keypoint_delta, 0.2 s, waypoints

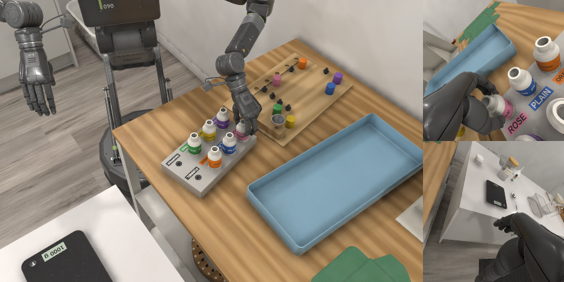R -446 765 800, 0 100 0, 22 0 -98, 96, tips 15 -12 123, 21 106 124, 4 106 125, -13 107 122, -28 104 102. L 111 984 879, 1 100 0, -58 0 82, 38, tips 15 -20 124, 24 -72 125, 7 -73 125, -10 -43 56, -22 -41 51. Base. Camera 1081, 0 77 64, 100 0 0

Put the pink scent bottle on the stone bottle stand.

R500500500 L499503500510501488492501512t501482496i499509498m500509497r500500500l500500500 B500500500
